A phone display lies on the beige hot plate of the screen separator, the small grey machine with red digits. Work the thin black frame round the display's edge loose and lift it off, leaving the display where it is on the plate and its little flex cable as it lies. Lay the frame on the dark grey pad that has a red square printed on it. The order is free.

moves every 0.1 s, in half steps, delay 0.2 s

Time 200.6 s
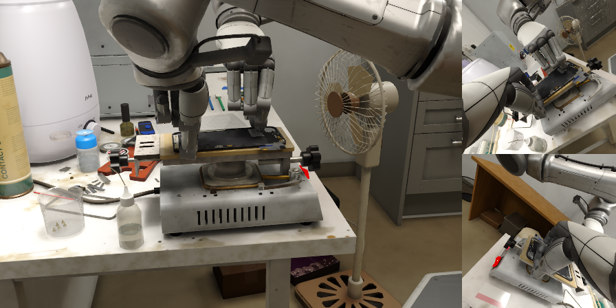C522 R510556403501598481507481402007t517534623i518568624m507547580r489543571e545513514 L488557385499599516505517402000t519455623i520442623m507451568r489454560e571524355

Rt501506499 Lt502469481
R501500497 Lt502469481
R498500496 Lt502469481
R496500495 Lt502469481
R494500496t501506498 Lt502469481
R492500497 Lt502469481
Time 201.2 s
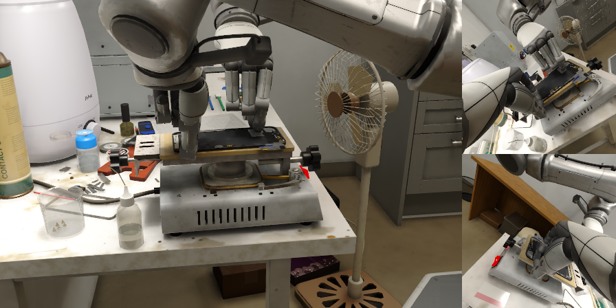C522 R509556403501598481507481402007t517534623i518568624m507547580r489543571e545513514 L488557385499599516505517402000t519455623i520442623m507451568r489454560e571524355

R494500496 Lt502469481
R496498495t501506499 Lt502469481
Rt501507499 Lt502469481
Lt502469481
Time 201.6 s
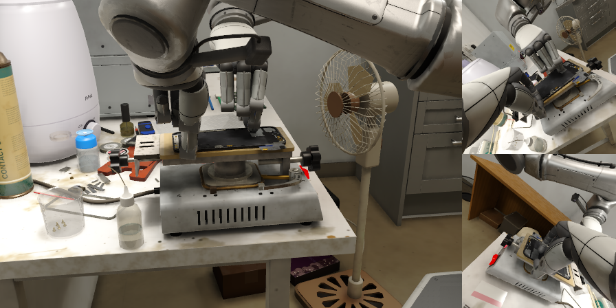C522 R507556403501598481507481402007t517534622i518568624m507547580r489543571e545514513 L488557385499599516505517402000t519455623i520442623m507451568r489454560e571524355

Lt502469481
Lt502469481
R501500497t502508498 Lt502469481
R497500497 Lt502469481
R495498498 Lt502469481
R494498496 Lt502469481
R494498496 Lt502469481
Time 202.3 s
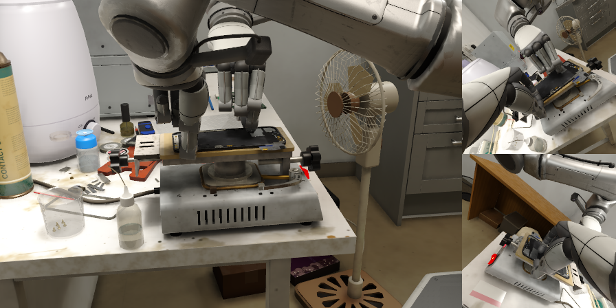C522 R506556403501598481507481402007t517534622i518568624m507547580r489543571e545514512 L488557385499599516505517402000t519455623i520442623m507451568r489454560e571524355

R497498497 Lt502469481
R497498497 Lt502469481
Lt502469481
Lt502469481
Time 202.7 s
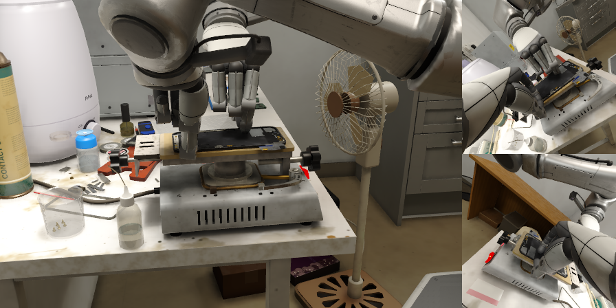C522 R505556403501598481507481402006t517535622i518568624m507547580r489543571e546514511 L488557385499599516505517402000t519455623i520442623m507451568r489454560e571524355

Lt502469481
Lt502469481
R501498497 Lt502469481
R498498496 Lt502469481
R496498495 Lt502469481
R494498496 Lt502469481
R494498496 Lt502469481
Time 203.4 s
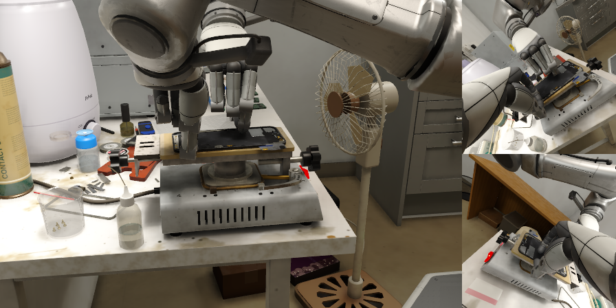C522 R504556403501598481507481402006t517535622i518568624m507547580r489543571e546514511 L488557385499599516505517402000t519455623i520442623m507451568r489454560e571524355

R494498496 Lt502469481
R495498498 Lt502469481
R499498498 Lt502469481
Lt502469481
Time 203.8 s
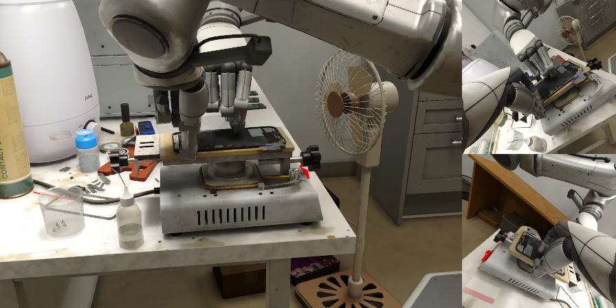C522 R502556402501598481507481402006t517535622i518568624m507547580r489543571e546514509 L488557385499599516505517402000t519455623i520442623m507451568r489454560e571524355

Lt502469481
Lt502469481
R501498497 Lt502469481
R498498496 Lt502469481
R497498497 Lt502469481
R495498498 Lt502469481
